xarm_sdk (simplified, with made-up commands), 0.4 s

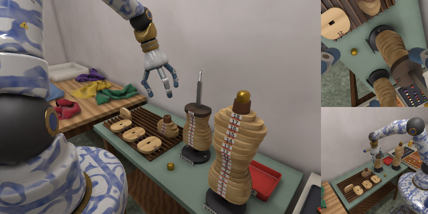R 499 125 1028, 14 -26 -95, 49 -82 30, 101, tips 0 -58 147, 50 29 147, -51 29 147. Base. Camera 59 -337 1275, 60 67 -44, 73 -68 -4
arm.set_servo_cartesian([499.3, 124.6, 1027.9, 162.7, 0.5, 30.9])
arm.set_gripper_position(601)
arm.move_thumb(0.0, -58.1, 146.8)
arm.move_index(50.4, 29.1, 146.9)
arm.move_middle(-50.6, 29.4, 146.6)
base.move(0.0, 0.0, 0.0)

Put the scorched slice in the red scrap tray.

arm.set_servo_cartesian([529.9, 85.0, 1038.1, 161.9, 0.2, 13.2])
arm.set_gripper_position(600)
arm.move_thumb(0.0, -58.3, 146.8)
arm.move_index(50.7, 29.3, 146.9)
arm.move_middle(-50.6, 29.0, 146.2)
